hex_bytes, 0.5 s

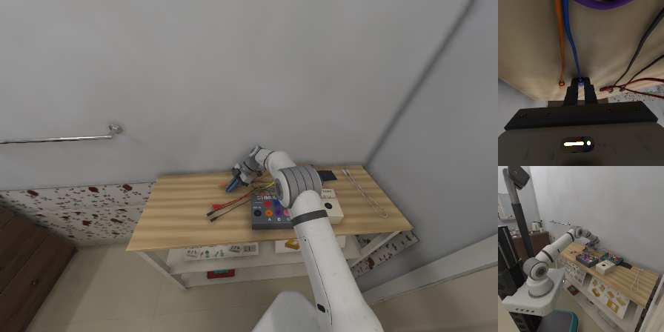R -96 647 526, -63 71 -31, 43 0 -90, 10. Base. Head 46 43. Camera 663, 0 68 73, 100 0 0

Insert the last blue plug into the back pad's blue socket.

6A289371C7F383779DFF4800800800800800
